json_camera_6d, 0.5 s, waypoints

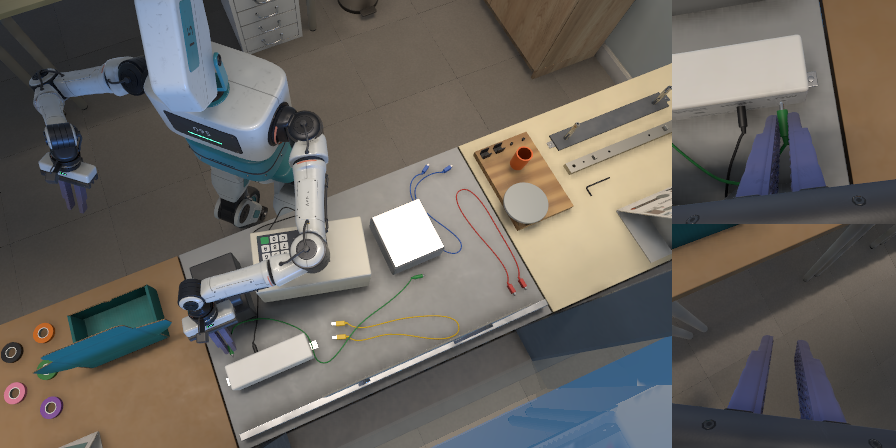R -741 -52 1357, -25 64 73, -95 -29 -7, 24. L -297 342 1319, 18 67 72, -92 37 -11, 10. Base. Camera 1458, -1 -34 -94
{"right": {"position": [-0.741, -0.052, 1.357], "rotation": [-0.166, 0.715, -0.679, -0.955, -0.288, -0.071], "gripper": 0.024}, "left": {"position": [-0.297, 0.342, 1.319], "rotation": [0.343, 0.642, -0.686, -0.922, 0.371, -0.114], "gripper": 0.010}, "base": [0.000, 0.000, 0.000]}

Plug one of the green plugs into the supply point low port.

{"right": {"position": [-0.741, -0.052, 1.357], "rotation": [-0.163, 0.716, -0.678, -0.956, -0.286, -0.072], "gripper": 0.024}, "left": {"position": [-0.294, 0.361, 1.364], "rotation": [0.357, 0.641, -0.680, -0.918, 0.375, -0.128], "gripper": 0.000}, "base": [0.000, 0.000, 0.000]}
